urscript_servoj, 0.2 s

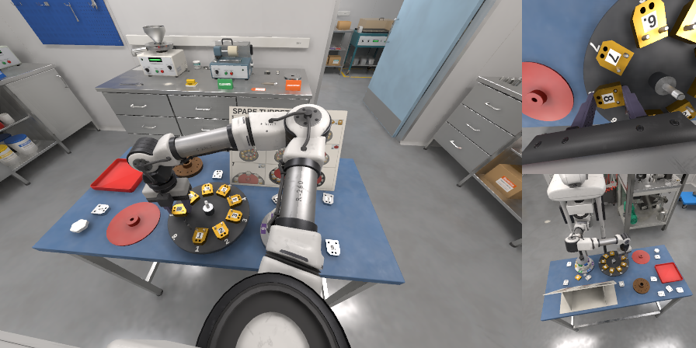R joints 12 107 -92 119 -75 80 92, 522 315 68, -1 0 -100, 23 -97 0, 46. Torso joints 611. Base. Head 8 46. Camera 250 12 554, 69 10 -72, 14 -99 0
servoj([0.2083, 1.8720, -1.6109, 2.0746, -1.3171, 1.3934, 1.6064])
rq_move(149)
set_torso([0.611])
set_base([0.000, 0.000, 0.0000])
set_head([0.1431, 0.8025])

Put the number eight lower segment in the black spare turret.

servoj([0.2059, 1.8657, -1.6237, 2.0772, -1.3292, 1.3845, 1.6093])
rq_move(172)
